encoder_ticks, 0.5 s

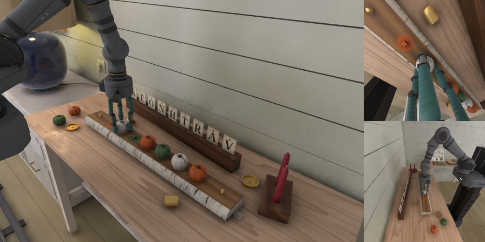R joints -42 51 45 119 -4 19 -105, 496 55 68, -1 0 -100, 100 1 -1, 52. Torso joints 841. Base. Camera 21 -674 570, 66 58 -49, 67 -74 3
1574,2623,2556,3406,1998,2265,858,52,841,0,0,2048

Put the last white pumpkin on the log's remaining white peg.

1576,2623,2556,3407,1999,2265,855,67,840,0,0,2048
